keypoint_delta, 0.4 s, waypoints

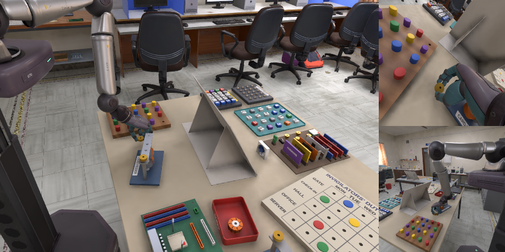R -186 714 922, 0 100 0, 92 0 40, 20, tips 15 28 124, 24 63 126, 6 63 125, -9 40 61, -21 40 55. Camera 749, 2 57 82, 100 -4 0

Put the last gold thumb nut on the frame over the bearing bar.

R500484500514499507486499495t501512497i499492498m500496499r500501496l500501497
